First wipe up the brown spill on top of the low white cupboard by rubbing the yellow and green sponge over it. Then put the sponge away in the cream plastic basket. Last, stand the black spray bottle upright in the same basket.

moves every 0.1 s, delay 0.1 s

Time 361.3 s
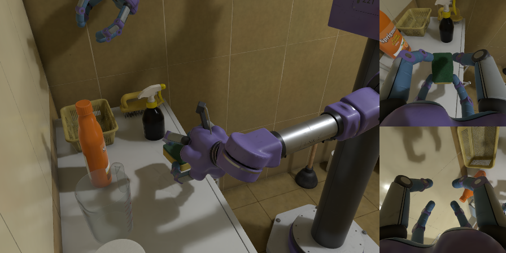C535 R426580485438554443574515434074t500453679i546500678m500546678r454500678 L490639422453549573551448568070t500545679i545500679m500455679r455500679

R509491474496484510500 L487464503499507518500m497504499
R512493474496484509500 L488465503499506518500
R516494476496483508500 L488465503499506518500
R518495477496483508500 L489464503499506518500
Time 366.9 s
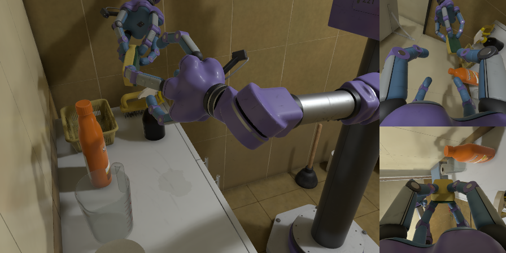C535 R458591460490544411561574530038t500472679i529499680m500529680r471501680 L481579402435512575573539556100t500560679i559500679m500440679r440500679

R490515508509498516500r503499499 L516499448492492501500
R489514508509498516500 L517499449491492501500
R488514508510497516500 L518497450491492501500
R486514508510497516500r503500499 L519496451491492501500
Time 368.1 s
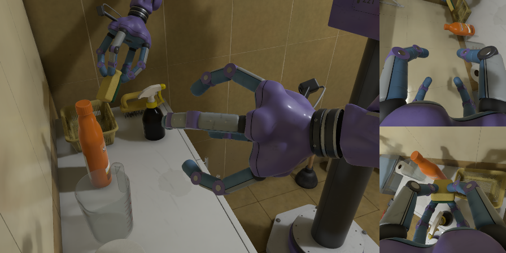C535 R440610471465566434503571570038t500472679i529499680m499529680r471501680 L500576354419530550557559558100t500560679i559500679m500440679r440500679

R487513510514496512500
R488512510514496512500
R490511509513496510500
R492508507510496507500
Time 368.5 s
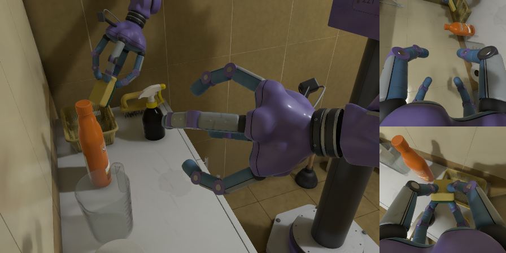C535 R434616476457572446487555583038t500472679i529499680m499529680r471501680 L500576354419530550557559558100t500560679i559500679m500440679r440500679

R495504504506498504500
hold
hold
hold
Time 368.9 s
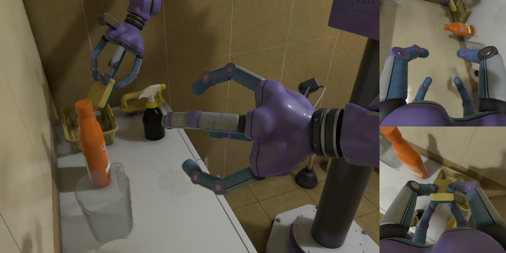C535 R433618477454573450482548586038t500472679i529499680m499529680r471500680 L500576354419530550557559558100t500560679i559500679m500440679r440500679

R498512500500500499500
R496525500500499498500
R493534500500498498500i497501499
R492534500501498498500
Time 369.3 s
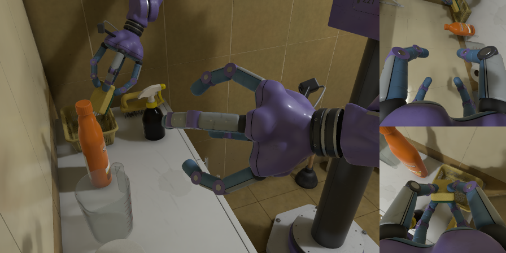C535 R431627477457575449482548586038t500472679i529499680m499529680r471501680 L500576354419530550557559558100t500560679i559500679m500440679r440500679

R493529499502499499500
R493523498502499500500
R494518498502499500500
R494516498503499500500
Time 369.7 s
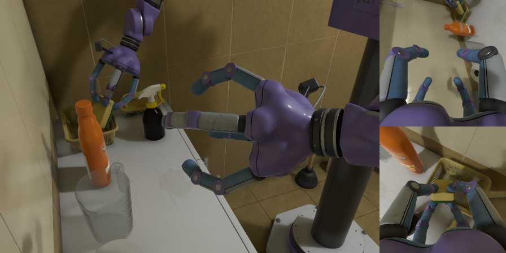C535 R428638477459577451481546587038t500472679i529500680m499529680r471501680 L500576354419530550557559558100t500560679i559500679m500440679r440500679

R496513498
R498510499502500501500t500502500i497500499m501497499
R498505500t500498500i501500499m501501499r499500499
R499501499t500491499i508500499m501508499r492500499
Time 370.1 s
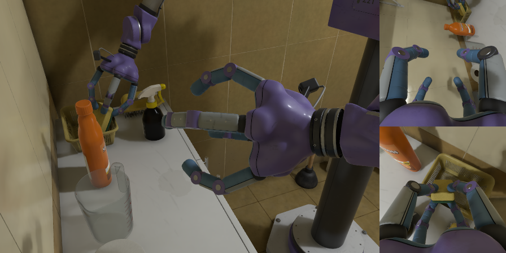C535 R427643476459578453480543588040t500471680i530500680m500530680r470501680 L500576354419530550557559558100t500560679i559500679m500440679r440500679

Rt500487499i512500499m500512499r488499499
Rt500489499i511500499m500511499r489499499
hold
Rt500498500m500503500r497500500
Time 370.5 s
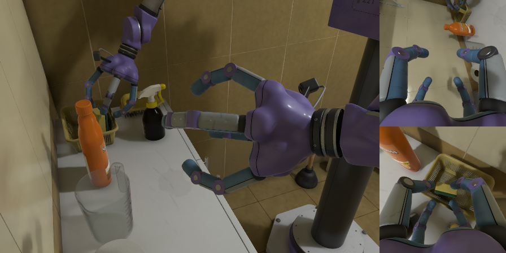C535 R427643476459578453480543588065t500457679i542500679m500542678r458500679 L500576354419530550557559558100t500560679i559500679m500440679r440500679

hold
hold
hold
R500498501t500496500i504500500m500504500r496500500
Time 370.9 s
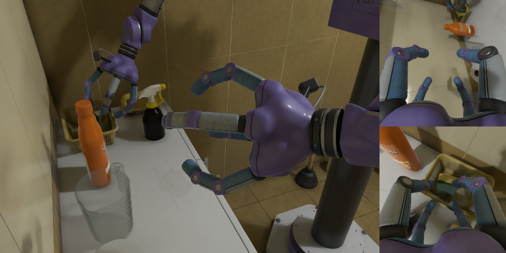C535 R427643476459578453480543588066t500457679i543500679m500543678r457500679 L500576354419530550557559558100t500560679i559500679m500440679r440500679

R502485502499502501500
R505470505499505501500r496500500
R512458506498507501500
R518454506498507501500
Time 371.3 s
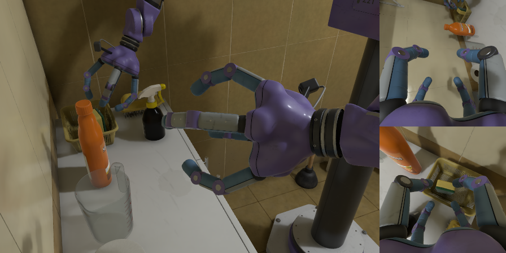C535 R429631478454576454485544588074t500453679i547500679m500547679r453500679 L500576354419530550557559558100t500560679i559500679m500440679r440500679

R524459504498507499500m500501500
R529466501498506498500
R535472499498506496500
R543476499497508494500
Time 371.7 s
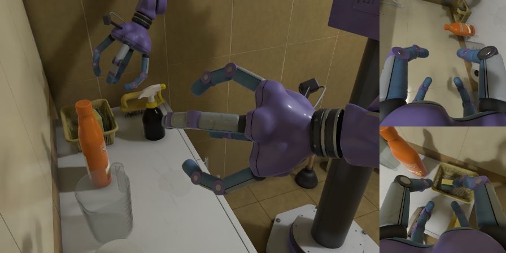C535 R441615479452576456495547588074t500453679i547500679m500547679r453500679 L500576354419530550557559558100t500560679i559500679m500440679r440500679

R550481499498508492500
R553487498499508491500
R551494498499507491500
R544500500499506491500
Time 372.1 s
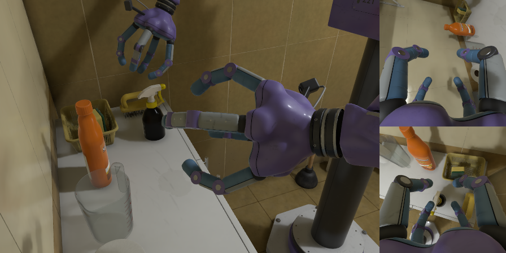C535 R460608479455580460509549587075t500453679i547500679m500547679r453500679 L500576354419530550557559558100t500560679i559500679m500440679r440500679

R530503501499505492500
R514503500
hold
hold
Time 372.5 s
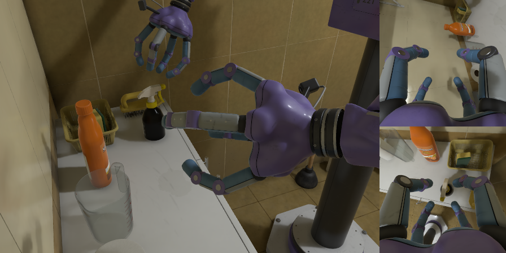C535 R471609479459583461518549585075t500453679i547500679m500547679r453500679 L500576354419530550557559558100t500560679i559500679m500440679r440500679

hold
hold
R496515498499500499500
R492529496498500498500
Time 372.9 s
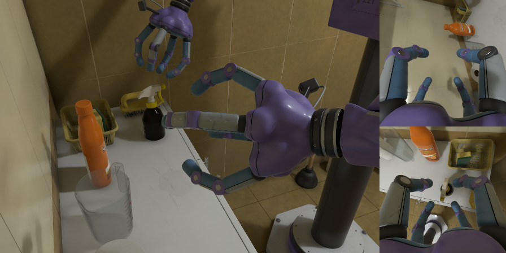C535 R470611479460583461518549585075t500453679i547500679m500547679r453500679 L500576354419530550557559558100t500560679i559500679m500440679r440500679

R492532496499500498500
R494527497499500499500
R496525498
R496524498t500504500i496500500m500496500r505500500
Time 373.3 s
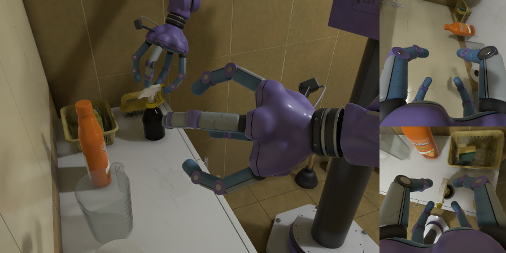C535 R467624477462583459519550584075t500453679i547500679m500547679r453500679 L500576354419530550557559558100t500560679i559500679m500440679r440500679

R497522498
R498520497t500504500i496500500m500496500r505500500
R499517497500500499500t500504500i496500500m500496500r504500500
R500514498t500501500i499500500m500499500r501500500
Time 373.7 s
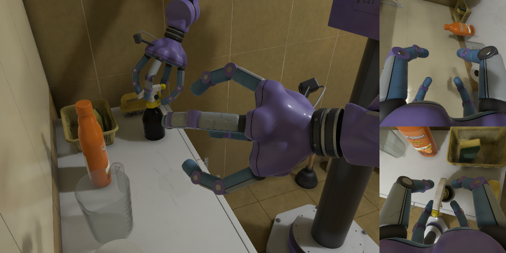C535 R466633476462583459519550584065t500458679i543500679m500543679r458500679 L500576354419530550557559558100t500560679i559500679m500440679r440500679

R501508499t500504499i493500498m500493498r507500498
Rt500501500i498500500m500498500r501500500
R500500500t500505499i493500498m500493498r507500498
Rt500503501i498500501m500498501r502500501
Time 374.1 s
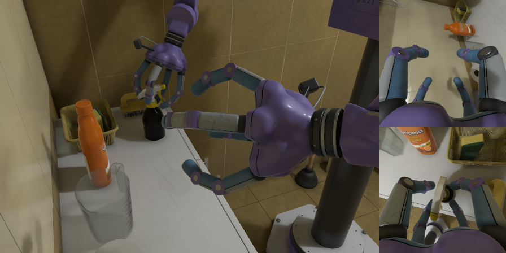C535 R466635476462583459520550584058t500461678i538500678m500539678r462500678 L500576354419530550557559558100t500560679i559500679m500440679r440500679

Rt500503501i497500501m500498501r503500501
Rt500503500i498500501m500498501r502500501
Rt500505500i496500500m500496500r504500500
Rt500505500i496500500m500496500r505500500
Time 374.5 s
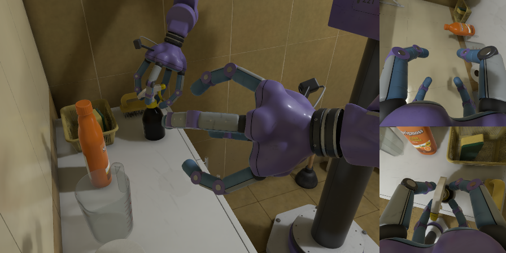C535 R466635476462583459519550584049t500466679i535500678m500535678r466500679 L500576354419530550557559558100t500560679i559500679m500440679r440500679

Rt500504500i496500500m500496500r505500500
Rt500505500i496500500m500496500r505500500
Rt500505500i496500500m500496500r505500500
Rt500505500i496500500m500496500r505500500
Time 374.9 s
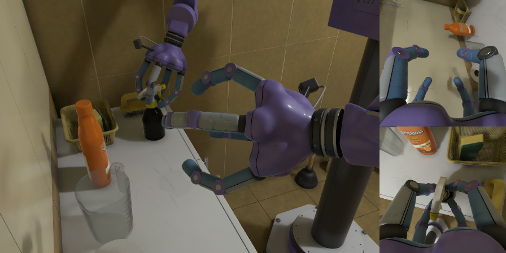C535 R466635476462583459519550584040t500471679i530500679m500531679r471500679 L500576354419530550557559558100t500560679i559500679m500440679r440500679

Rt500505500i496500500m500496500r505500500
Rt500505500i495500500m500496500r505500500
Rt500505500i495500500m500496500r505500500
Rt500499500i495500500m500495500r500500499
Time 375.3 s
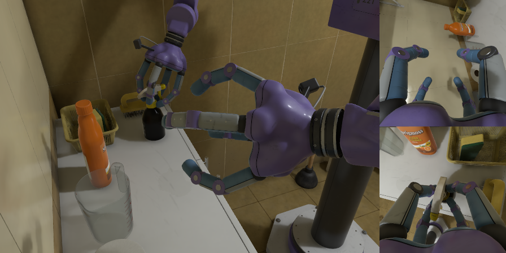C535 R466635476462583459519550584030t500477680i526500679m500527679r476500680 L500576354419530550557559558100t500560679i559500679m500440679r440500679

Rt500504498i495500498m500495498r506500497
Rt500510494i487500493m500487493r514500492
Rt500513493i485501491m500486491r517500491
R500499500500499500500t500511494m500486493r516500492
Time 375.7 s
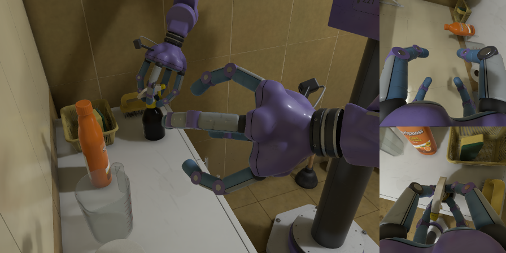C535 R466635476462583459519550584027t500478678i524499678m500525678r477500678 L500576354419530550557559558100t500560679i559500679m500440679r440500679

R498495499499494500500
R496491498499490500500m500486493
R495491499499492500500t500511495i485500492m500483491r518499491
R497492499499495500500t500512494i483500491m500481490r520499490
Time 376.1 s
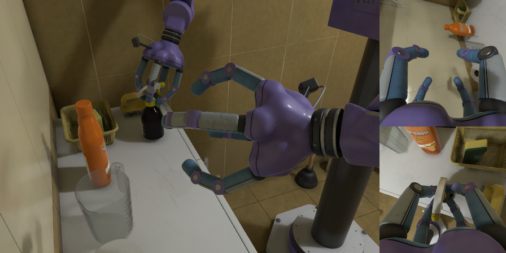C535 R465632475467583455511551585027t500479678i523500678m500526678r477500678 L500576354419530550557559558100t500560679i559500679m500440679r440500679

R498493499499496500500t500513493i480500489m500479488r522499488
R498494499499496500500
R498495501500496500500
R497494503501494500500
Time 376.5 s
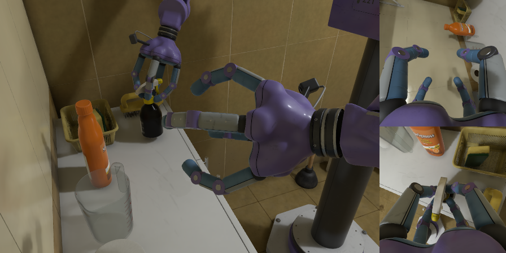C535 R464630475469582452506552585026t500479678i523500678m500525678r477500678 L500576354419530550557559558100t500560679i559500679m500440679r440500679

R495490504501492500500
R489478506501493500500
R483467507500494500500
R475461509
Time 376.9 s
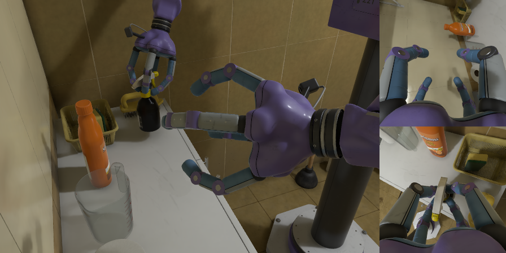C535 R460621477474583450496551586026t500479678i523500678m500525678r477500678 L500576354419530550557559558100t500560679i559500679m500440679r440500679

R470460509501500500500
R463465510501505500500
R457473511500510500500
R452483512500514500500
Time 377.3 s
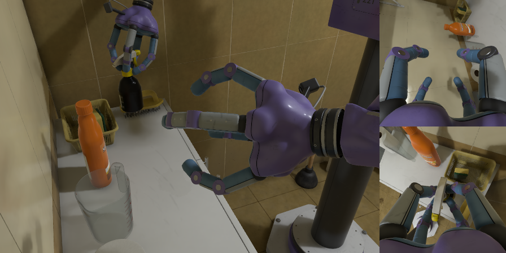C535 R447608481472583452500550586026t500479678i523500678m500525678r477500678 L500576354419530550557559558100t500560679i559500679m500440679r440500679

R450491512500516500500
R449498511500518500500
R448503512501519500500
R453505511501517501500
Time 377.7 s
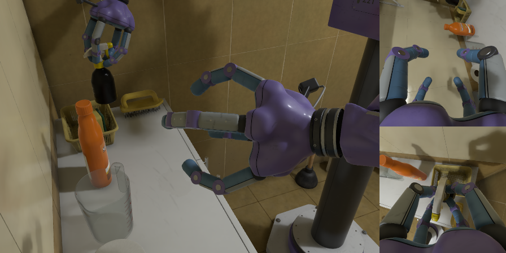C535 R422605487462584461524550583026t500479678i523500678m500525678r477500678 L500576354419530550557559558100t500560679i559500679m500440679r440500679

R460505508500514502500
R473504505500509502500
R488502502
hold
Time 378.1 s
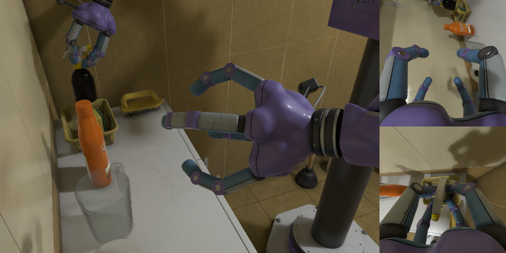C535 R410607490456583466535550579026t500479678i523500678m500525678r477500678 L500576354419530550557559558100t500560679i559500679m500440679r440500679

hold
hold
hold
R500514500500502500500
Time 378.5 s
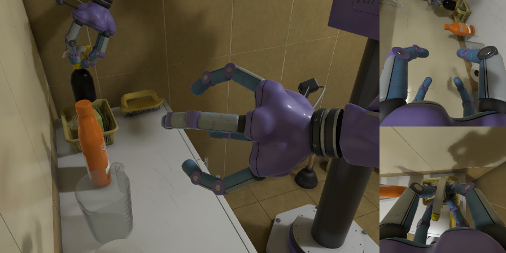C535 R410607490455583467535550579026t500479678i523500678m500525678r477500678 L500576354419530550557559558100t500560679i559500679m500440679r440500679

R501529500500503500500
R502540499500503500500
R502541499500502501500
R502536498
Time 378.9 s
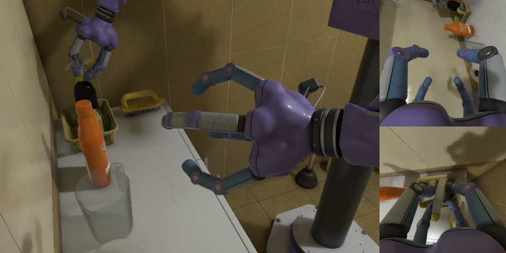C535 R410622490454583469538550578026t500479678i523500678m500525678r477500678 L500576354419530550557559558100t500560679i559500679m500440679r440500679

R501527498
R501518499
R501514499
R501510499
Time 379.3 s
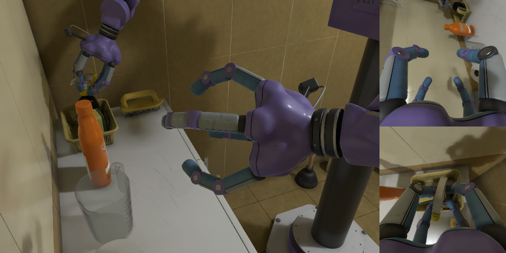C535 R411632489454583469538550578026t500479678i523500678m500525678r477500678 L500576354419530550557559558100t500560679i559500679m500440679r440500679

R500508499t500509495i485500492m500483491r517499491
R500504500t500503499i495500498m500494498r506500498
Rt500499500i501500500m500501500r499500500
Rt500497500i503500500m500503500r497500500
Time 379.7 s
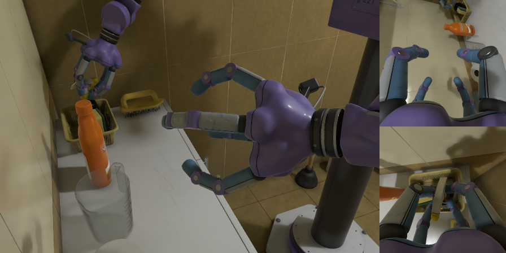C535 R410634489454583469537551578028t500478679i524500678m500526678r477500679 L500576354419530550557559558100t500560679i559500679m500440679r440500679

Rt500496499i505501499m500505499r495500499
Rt500482500i518501500m500518500r482500500
Rt500476500i518500501r480500500
Rt500480499i513500501m500512501r486500500
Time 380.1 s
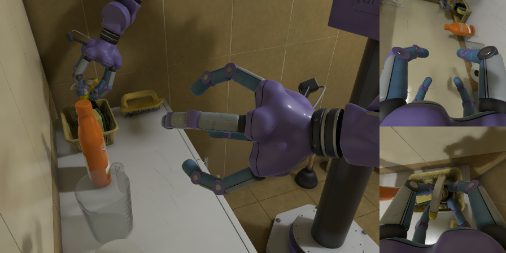C535 R411634489454583469538550578059t500461679i538500678m500540678r462500679 L500576354419530550557559558100t500560679i559500679m500440679r440500679

Rt500494500
Rt500502500
Rt500504501
hold
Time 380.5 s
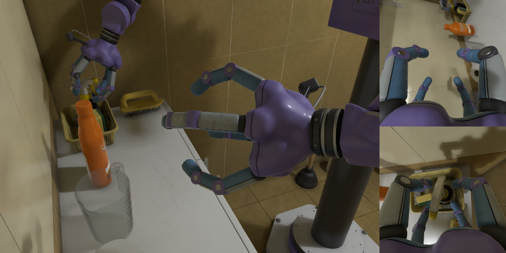C535 R411634489454583469538550578069t500455678i543500679m500544679r456500678 L500576354419530550557559558100t500560679i559500679m500440679r440500679

R501498500t500497500i504500500m500504500r496500500
R503488502t500497500
R505476504m500503500
R508466507
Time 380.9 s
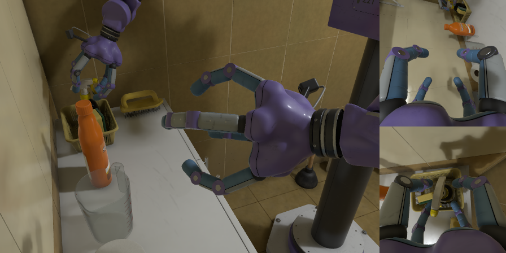C535 R412629490453583469537551578074t500453679i547500679m500547679r453500678 L500576354419530550557559558100t500560679i559500679m500440679r440500679

R510460509499500499500
R513458511498499498500
R515460512497498498500
R515466511496497498500
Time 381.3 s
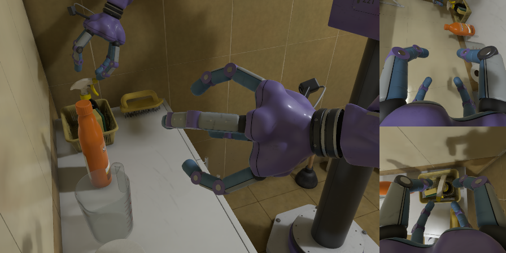C535 R416613493454582466537552577074t500453679i547500679m500547679r453500678 L500576354419530550557559558100t500560679i559500679m500440679r440500679

R514474508496497498500
R509486504497498498500
R503495501499499499500
R500500500
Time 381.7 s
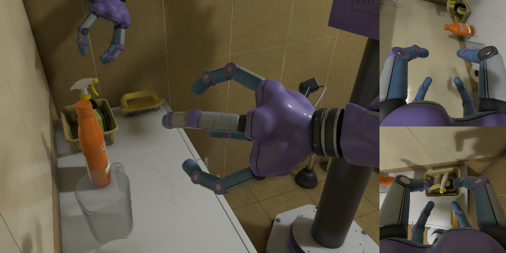C535 R421604496457581461536555576074t500453679i547500679m500547679r452500678 L500576354419530550557559558100t500560679i559500679m500440679r440500679

hold
hold
hold
hold
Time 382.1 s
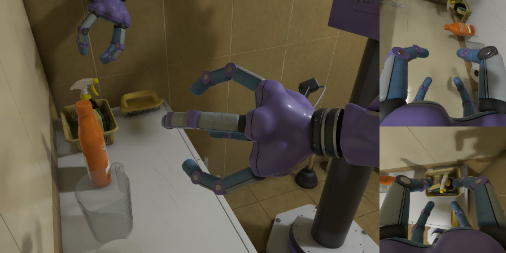C535 R421604496457581461536555576074t500453679i547500679m500547679r452500678 L500576354419530550557559558100t500560679i559500679m500440679r440500679

hold
hold
hold
hold
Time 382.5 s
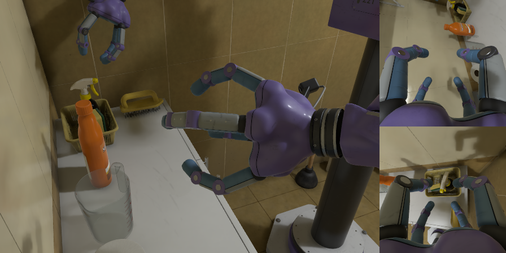C535 R421604496457582461536555576074t500453679i547500679m500547679r452500678 L500576354419530550557559558100t500560679i559500679m500440679r440500679

hold
hold
hold
hold
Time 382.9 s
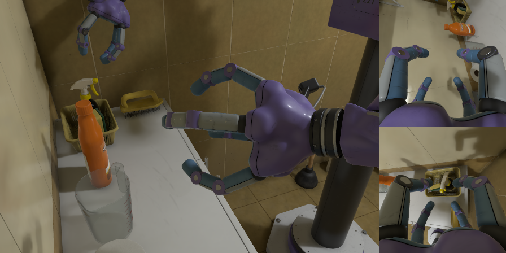C535 R421604496457582461535555576074t500453679i547500679m500547679r452500678 L500576354419530550557559558100t500560679i559500679m500440679r440500679

hold
hold
hold
hold
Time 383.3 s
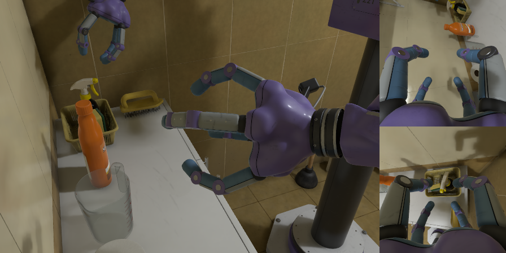C535 R421604496457582461535555576074t500453679i547500679m500547679r452500678 L500576354419530550557559558100t500560679i559500679m500440679r440500679

done
